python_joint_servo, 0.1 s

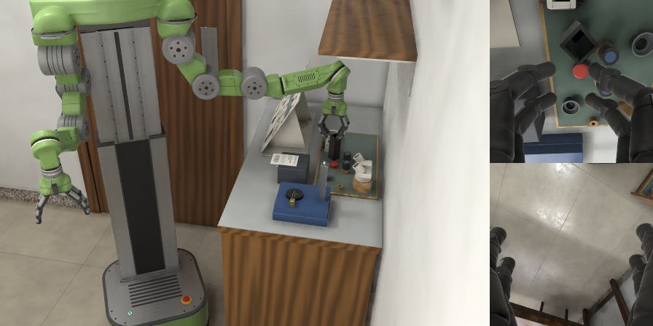R joints 14 -39 69 86 110 159 6, 372 -267 124, 0 0 -100, 0 100 0, 126, tips 18 -74 147, 18 74 147, -18 74 147, -18 -74 147. L joints 77 31 43 27 135 125 -65, 210 753 145, -1 2 -100, 56 83 1, 31, tips 19 24 147, 18 -23 147, -18 -24 146, -18 24 147. Torso joints 842. Base. Camera 1807 -93 1155, -80 24 -54, 30 95 -1
right.servo_j([0.244, -0.672, 1.202, 1.508, 1.923, 2.781, 0.107])
right.gripper.move(0.126)
right.move_thumb(0.018, -0.074, 0.147)
right.move_index(0.018, 0.074, 0.147)
right.move_middle(-0.018, 0.074, 0.147)
right.move_ring(-0.018, -0.074, 0.147)
left.servo_j([1.339, 0.540, 0.754, 0.479, 2.363, 2.187, -1.128])
left.gripper.move(0.031)
left.move_thumb(0.019, 0.024, 0.147)
left.move_index(0.018, -0.023, 0.147)
left.move_middle(-0.018, -0.024, 0.146)
left.move_ring(-0.018, 0.024, 0.147)
torso.move(0.842)
base.move(0.000, 0.000, 0.000)

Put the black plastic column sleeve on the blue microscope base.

right.servo_j([0.245, -0.671, 1.202, 1.507, 1.923, 2.780, 0.106])
left.servo_j([1.383, 0.677, 0.621, 0.421, 2.417, 2.118, -1.129])
left.move_index(0.018, -0.023, 0.146)
left.move_middle(-0.018, -0.023, 0.147)
